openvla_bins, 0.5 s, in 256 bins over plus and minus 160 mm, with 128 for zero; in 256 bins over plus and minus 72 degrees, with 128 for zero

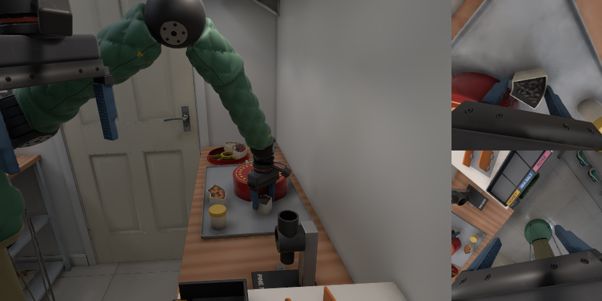R -192 -8 345, 5 93 35, -56 32 -76, 110. L 133 179 1011, 5 93 35, -76 27 -59, 72. Base. Camera 1411, -5 -93 -35

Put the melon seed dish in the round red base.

128 128 128 128 128 128 255 128 128 128 128 128 128 115 128 128 128
